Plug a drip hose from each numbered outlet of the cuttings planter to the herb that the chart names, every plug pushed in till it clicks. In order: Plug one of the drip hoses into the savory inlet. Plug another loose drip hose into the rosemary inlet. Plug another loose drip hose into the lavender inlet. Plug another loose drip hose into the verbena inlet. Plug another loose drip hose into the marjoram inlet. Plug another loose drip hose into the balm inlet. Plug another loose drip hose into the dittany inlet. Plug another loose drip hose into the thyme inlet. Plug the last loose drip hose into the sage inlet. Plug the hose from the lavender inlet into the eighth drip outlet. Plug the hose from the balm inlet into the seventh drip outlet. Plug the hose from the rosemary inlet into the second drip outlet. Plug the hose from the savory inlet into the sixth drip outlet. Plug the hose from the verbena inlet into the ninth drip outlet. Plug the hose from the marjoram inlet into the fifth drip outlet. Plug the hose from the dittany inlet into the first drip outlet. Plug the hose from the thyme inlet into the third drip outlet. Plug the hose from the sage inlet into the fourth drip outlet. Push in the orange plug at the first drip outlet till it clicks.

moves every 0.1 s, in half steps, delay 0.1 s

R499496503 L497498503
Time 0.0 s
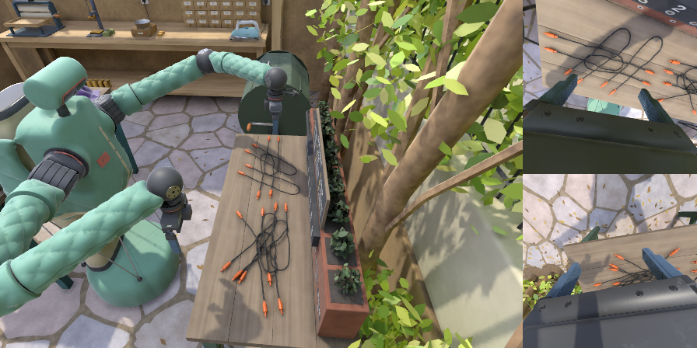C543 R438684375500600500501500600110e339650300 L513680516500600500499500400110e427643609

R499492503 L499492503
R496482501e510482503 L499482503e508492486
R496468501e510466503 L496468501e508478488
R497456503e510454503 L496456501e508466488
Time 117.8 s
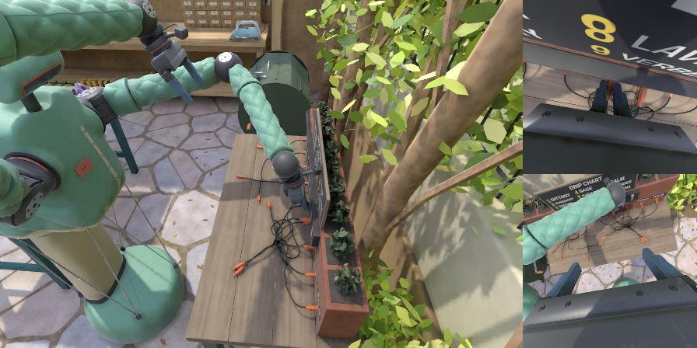C543 R451598438550587496493500400110e378534324 L539703419541591497493500400013e463617529

L506498500
hold
hold
L503496501
L498496501499500496513
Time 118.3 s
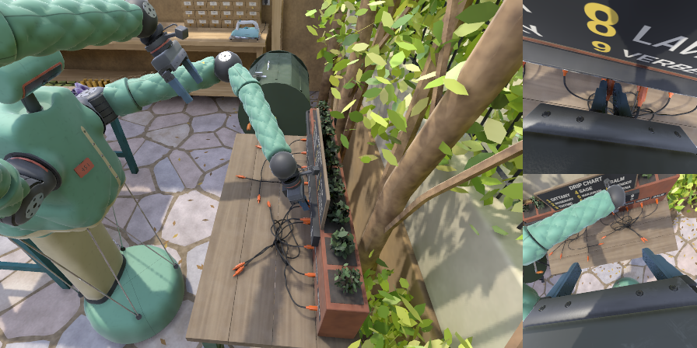C543 R451598438550587496493500400110e378534324 L539704419543590497492500400013e462617530

hold
hold
hold
L494492500
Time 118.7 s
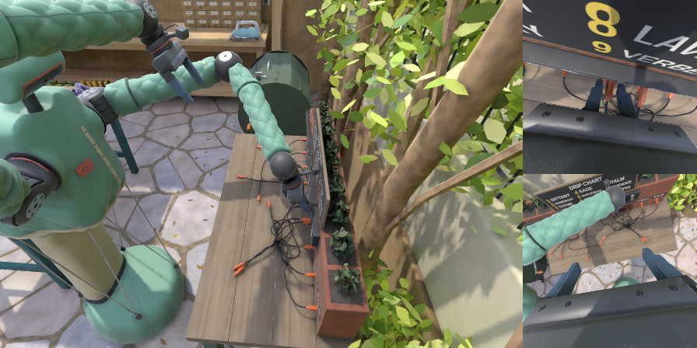C543 R452598438550587496493500400110e378533324 L540704419544590497493500400026e462617530

L486474503
L470458507500494500503
L439464520501474502500e493474505
L410484533500452504500e493476505
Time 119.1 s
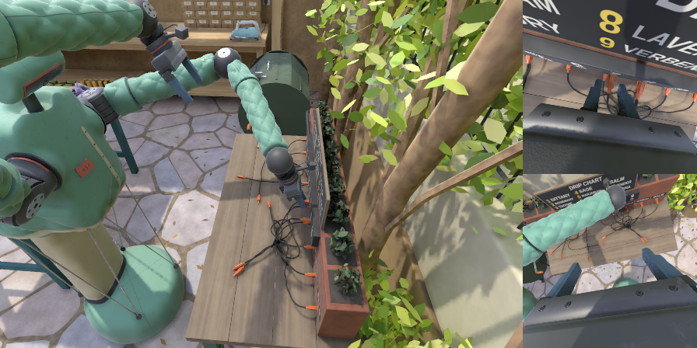C543 R451598438550587496493500400110e377533324 L533698421543590500501500400029e460612533

L407506543500436506500e496488501
L416528550500426506500e502506495
L442542549498424507500e508522493
L459548550498424507500e512534491
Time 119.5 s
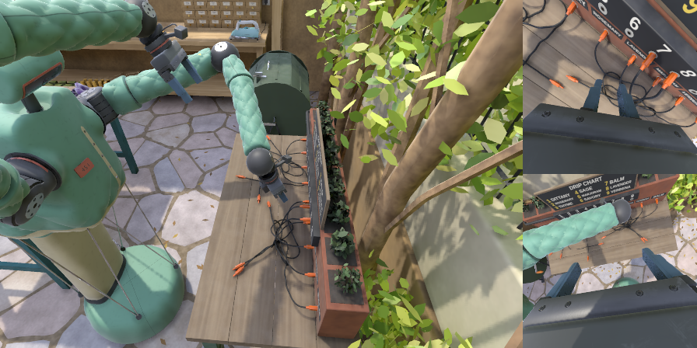C543 R451598438550586496493500400110e378533324 L516703431535592519550499413029e460611534

L469548548498424505500e511534494
L469548548495424504500e510540498
L471544547495424504500e507542508
L471544547495424504500e506546515
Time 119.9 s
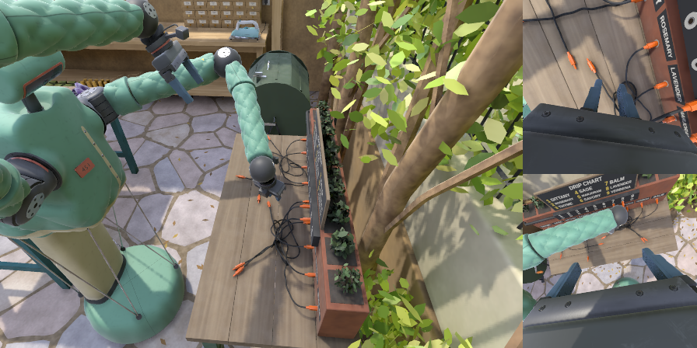C543 R452598438550587496493500400110e378533324 L510713441517594531588500453029e461617536

L471550547494424502500e504548518
L474552544496430501500
L488552532498454501500
L503546514498482501500
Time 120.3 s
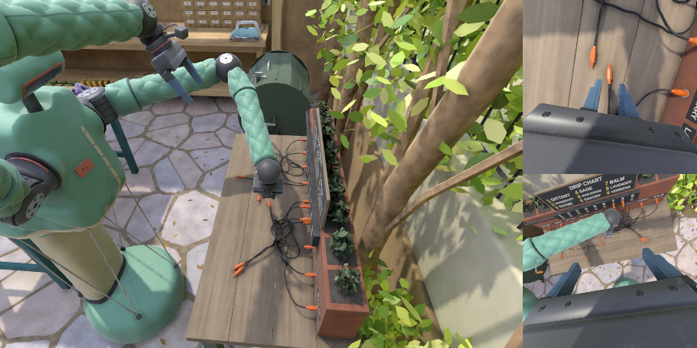C543 R451598438550587496493500400110e378533324 L505724450500595532600500499029e461625541

L506528504
hold
L497496499
hold
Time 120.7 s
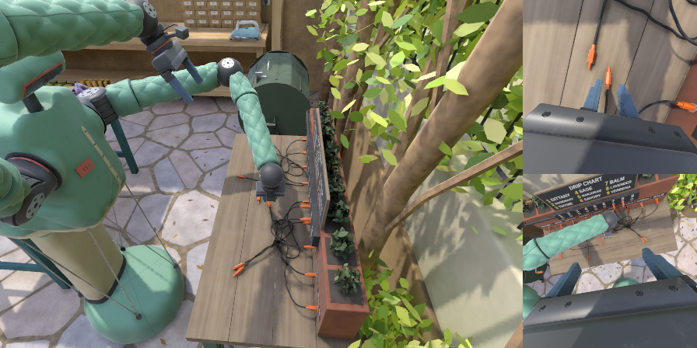C543 R451598438550587496493500400110e377533324 L506728451499595532600500501029e461628541

hold
hold
hold
L499498498
hold
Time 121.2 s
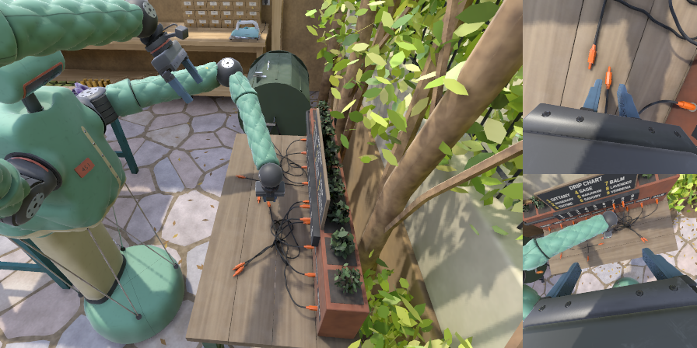C543 R452598438550587496493500400110e378533324 L506728451500595532600500501029e461628541

hold
hold
L497508503491500499500
L496520508480502499500
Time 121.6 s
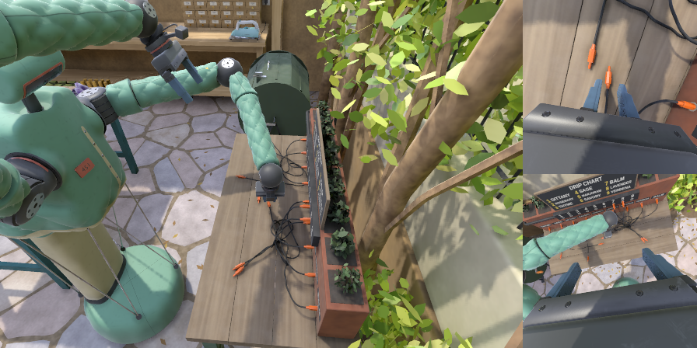C543 R451598438550587496493500400110e378533324 L506729450500595530600500501029e461629542

L497532514470504500500e484538555
L496534512468506501500e481540558
L497532510478504499500e489542538
L497526503
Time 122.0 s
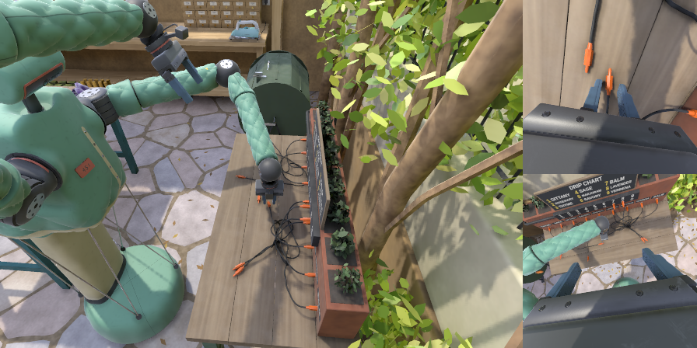C543 R451598439550586496493500400110e377533324 L506737453500599511600500497029e457635554

L497514499
L497504497
hold
L497496499498500501471
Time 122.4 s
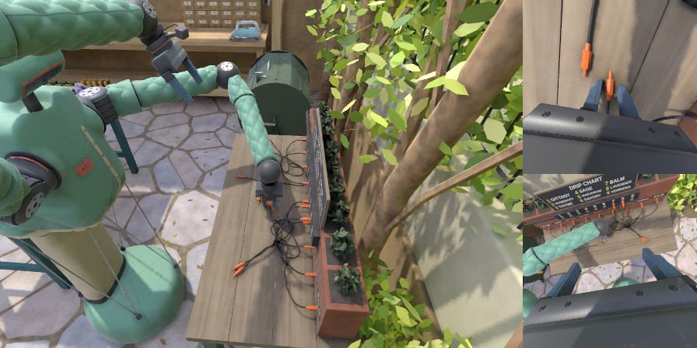C543 R452598438550587496493500400110e378533324 L506739453501599510600500497029e457637554

hold
L498498501500500500500
hold
hold
hold
